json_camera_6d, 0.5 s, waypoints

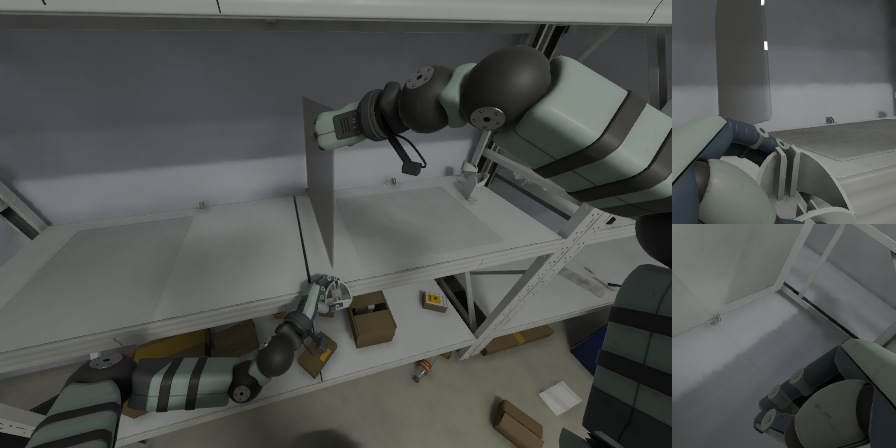R -12 -161 424, -18 -30 94, -96 27 -10, 0, tips 14 33 104, 18 44 106, 5 42 104, -10 40 102. L 2 176 578, 75 8 66, 20 92 -33, 45, tips 12 -8 104, 18 -67 105, 4 -65 105, -8 -36 47. Base. Head -6 39. Camera 1547, 0 -77 -63
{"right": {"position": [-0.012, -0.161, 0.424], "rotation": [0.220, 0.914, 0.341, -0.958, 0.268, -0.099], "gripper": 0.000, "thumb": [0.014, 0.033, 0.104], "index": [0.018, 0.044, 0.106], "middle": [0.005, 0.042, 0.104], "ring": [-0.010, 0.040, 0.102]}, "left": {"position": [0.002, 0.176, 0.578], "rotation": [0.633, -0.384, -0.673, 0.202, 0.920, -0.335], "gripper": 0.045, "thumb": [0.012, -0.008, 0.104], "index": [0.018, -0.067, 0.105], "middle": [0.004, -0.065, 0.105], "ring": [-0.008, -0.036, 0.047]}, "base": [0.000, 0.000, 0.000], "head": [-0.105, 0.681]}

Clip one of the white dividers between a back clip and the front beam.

{"right": {"position": [-0.012, -0.161, 0.424], "rotation": [0.220, 0.914, 0.341, -0.959, 0.268, -0.097], "gripper": 0.000, "thumb": [0.015, 0.065, 0.085], "index": [0.016, 0.021, 0.094], "middle": [0.004, 0.036, 0.101], "ring": [-0.009, 0.035, 0.100]}, "left": {"position": [-0.004, 0.155, 0.593], "rotation": [0.580, -0.591, -0.560, 0.225, 0.778, -0.587], "gripper": 0.031, "thumb": [0.015, -0.044, 0.094], "index": [0.018, -0.050, 0.102], "middle": [0.005, -0.048, 0.100], "ring": [-0.008, -0.036, 0.047]}, "base": [0.000, 0.000, 0.000], "head": [-0.103, 0.681]}
